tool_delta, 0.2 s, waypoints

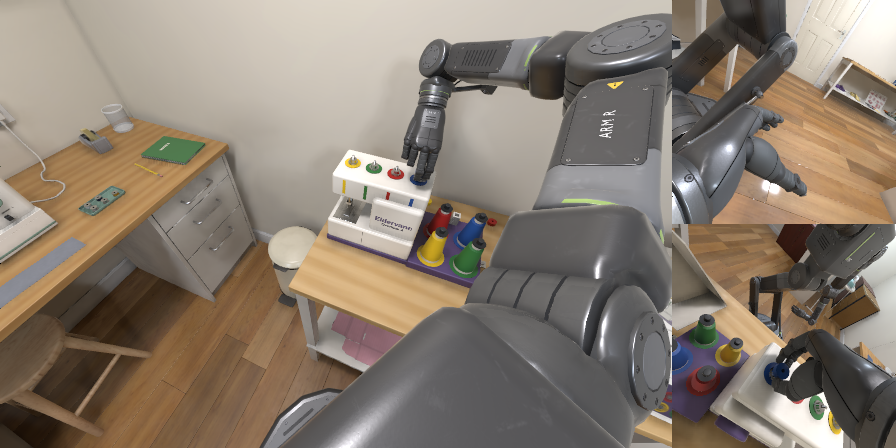R 207 395 506, 0 100 0, -27 0 -96, 22, tips 15 29 125, 24 66 125, 6 66 126, -10 40 66, -22 39 59. L -219 880 -345, 12 47 -88, -99 3 -12, 96, tips 15 12 123, 21 -106 124, 4 -106 125, -13 -107 122, -28 -104 102. Base. Head -37 49. Camera 1419, 1 76 65, 100 -1 0

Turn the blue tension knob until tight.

R501500501500501534482t503531486i497484494m499484492r500501497l501500498 L500500500 B500500500
